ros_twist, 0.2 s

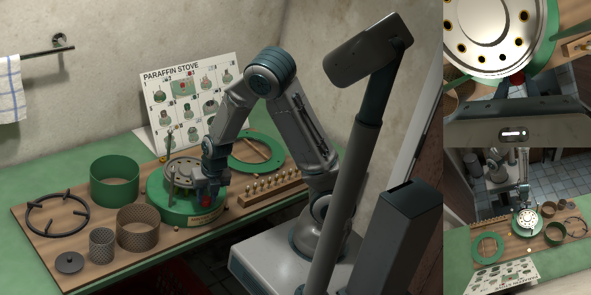R 404 128 108, 13 -5 -99, -30 -95 1, 33. Base. Camera -630 977 1253, 62 -53 -58, -58 -81 12

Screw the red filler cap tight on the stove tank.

twist: {linear: {x: 0.004, y: 0.003, z: 0.004}, angular: {x: 0.00, y: -0.03, z: -1.17}}
gripper: {position: 0.029}
cmd_vel: {linear: {x: 0.000, y: 0.000}, angular: {z: 0.00}}
